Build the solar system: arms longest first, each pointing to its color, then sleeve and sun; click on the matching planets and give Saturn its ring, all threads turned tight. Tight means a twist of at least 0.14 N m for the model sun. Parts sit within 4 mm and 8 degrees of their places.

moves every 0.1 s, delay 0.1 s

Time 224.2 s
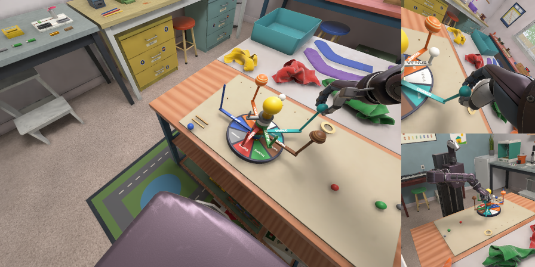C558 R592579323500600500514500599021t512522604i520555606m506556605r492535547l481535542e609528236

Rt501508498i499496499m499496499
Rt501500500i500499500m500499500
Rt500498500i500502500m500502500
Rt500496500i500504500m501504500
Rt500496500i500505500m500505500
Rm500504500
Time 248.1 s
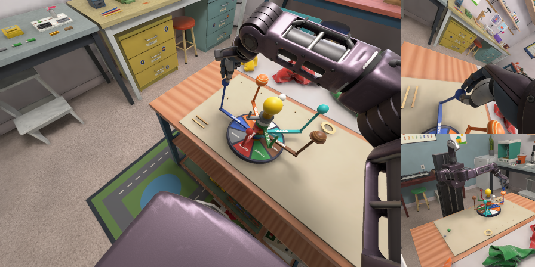C558 R523574352500600500480500598008t513528604i520548606m506548606r492534555l482533550e574536279

R499508499t500506498i499494498m499496498r500500499l500500499
R499510499r500500498l500500498
R500511499r500500497
R500513499l501500498
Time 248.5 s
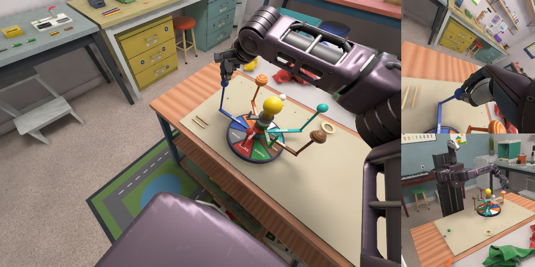C558 R523575352500600501480499598005t513529604i520546605m505548605r492534554l482533549e574537279

R500514499r500500498
R500514499
hold
hold
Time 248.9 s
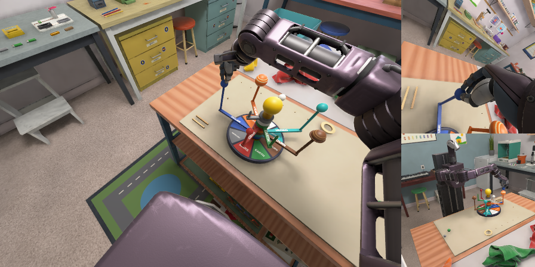C558 R523576353499600502480498598006t513529604i521547605m505548605r492534552l483533547e574538280

R501504499
R501496499
R506489498t500503499i499498499m500498499r500500501l500500501
R514485496500499500500t500497500i500505500m501504500r500500502
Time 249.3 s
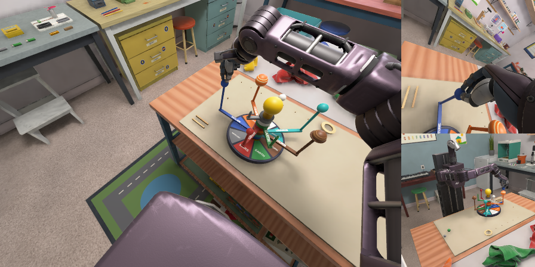C558 R524574352500600500480500598000t513532603i520544605m505545604r492534552l482533547e574536278

R529485490500497500500t500489501i500514501m501512501r500500503e521488486
R543487486500496500500t500492502i500510501m501508501r500500502l500500502e531492479
R552490481500495500500t500488501i500513500m500512500r500500502
R553494477500495500500i500508500m500508500
